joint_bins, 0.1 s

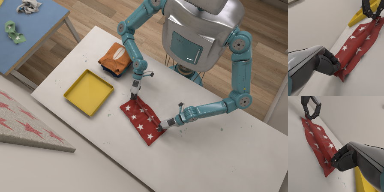R joints 39 37 -62 111 1 -57 54, 511 -109 37, 30 5 -95, 90 32 31, 0, tips 15 43 123, 22 54 125, 5 53 124. L joints 41 39 -51 95 35 -36 15, 571 151 37, 28 -14 -95, -80 52 -31, 0, tips 16 -46 121, 20 -54 125, 4 -54 124. Torso joints 309. Base. Camera 777 235 1196, -25 -24 -94, -61 79 -5

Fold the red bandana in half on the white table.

128 127 128 128 131 125 128 0 128 128 128 128 128 128 128 128 128 128 128 127 128 129 124 129 1 128 128 128 128 128 128 128 128 128 128 128 128 128
